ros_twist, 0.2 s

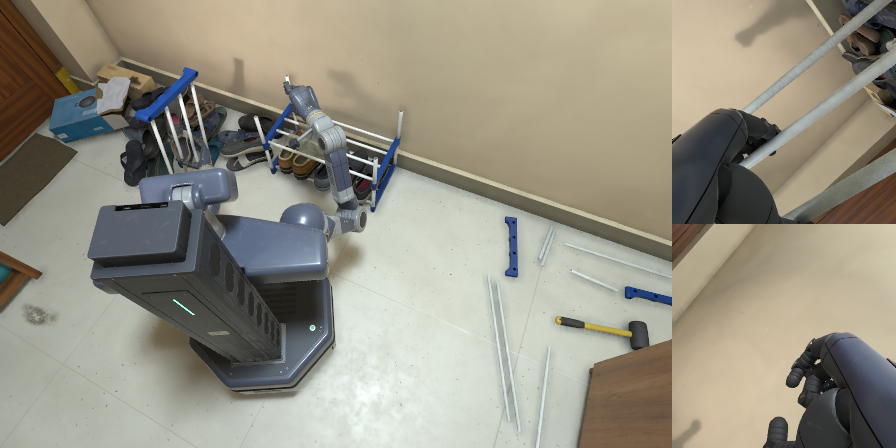R 558 -171 680, 73 41 -54, 47 26 84, 18, tips 17 24 107, 17 70 108, 6 44 74, -10 40 66, -21 39 60. L 613 285 396, 45 89 11, -89 43 16, 79, tips 16 -4 124, 21 -103 125, 4 -94 125, -13 -97 121, -28 -96 107. Base. Camera -408 -313 1586, 48 2 -88, -6 -100 -5

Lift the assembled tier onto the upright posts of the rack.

right_twist: {linear: {x: 0.000, y: 0.000, z: 0.000}, angular: {x: 0.00, y: 0.00, z: 0.00}}
right_gripper: {position: 0.018}
right_thumb: {thumb_x: 0.000, thumb_y: 0.000, thumb_z: 0.000}
right_index: {index_x: 0.000, index_y: 0.000, index_z: 0.000}
right_middle: {middle_x: 0.000, middle_y: 0.000, middle_z: 0.000}
right_ring: {ring_x: 0.000, ring_y: 0.000, ring_z: 0.000}
right_little: {little_x: 0.000, little_y: 0.000, little_z: 0.000}
left_twist: {linear: {x: 0.229, y: 0.004, z: 0.055}, angular: {x: 0.45, y: 0.22, z: 0.21}}
left_gripper: {position: 0.064}
left_thumb: {thumb_x: 0.000, thumb_y: 0.000, thumb_z: 0.000}
left_index: {index_x: 0.000, index_y: 0.000, index_z: 0.000}
left_middle: {middle_x: 0.000, middle_y: 0.000, middle_z: 0.000}
left_ring: {ring_x: 0.001, ring_y: 0.009, ring_z: 0.002}
left_little: {little_x: 0.000, little_y: 0.000, little_z: 0.000}
cmd_vel: {linear: {x: 0.000, y: 0.000}, angular: {z: 0.00}}
